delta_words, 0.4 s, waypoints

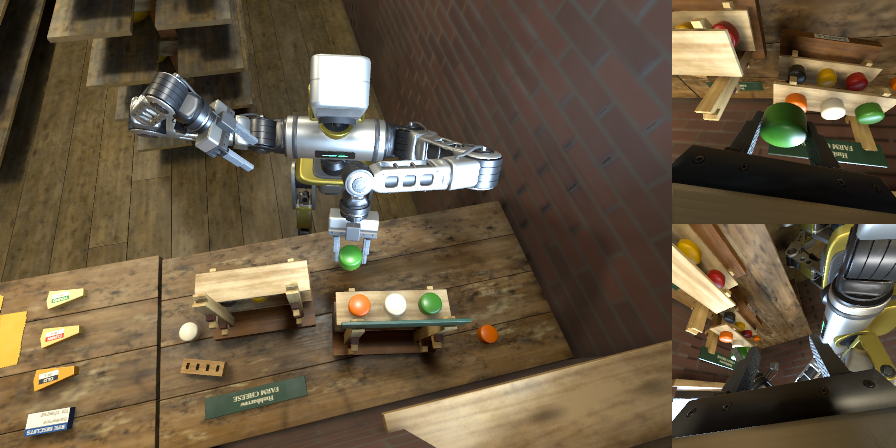R -181 637 492, 60 80 -3, 2 3 100, 69. L 65 756 276, -1 85 -53, 100 -3 -8, 56. Base. Camera 1119, 4 90 43, 100 -4 0

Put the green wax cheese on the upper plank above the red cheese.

R right 0 L left 131 down 62 away 4 tipaway 3 tipleft 1 close 5
